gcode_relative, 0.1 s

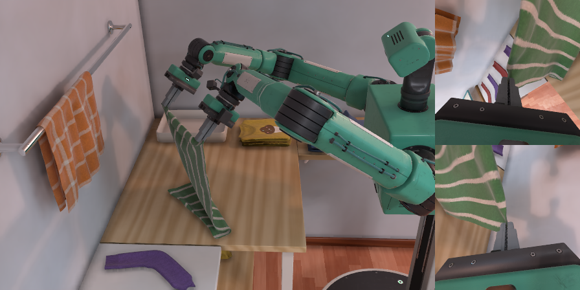R 799 -169 1126, 58 36 -73, 63 38 68, 2. L 656 61 1124, 59 35 -73, -62 -38 -68, 2. Base. Camera 459 1233 1807, 11 -85 -51, -99 -9 -6

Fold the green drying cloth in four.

T1 G91 G1 X6.9 Y1.6 Z13.3 A1.4 B-2.6 C-0.7 S0.7
T2 G91 G1 X7.3 Y2.3 Z13.3 A1.6 B-2.8 C-0.3 S1.5
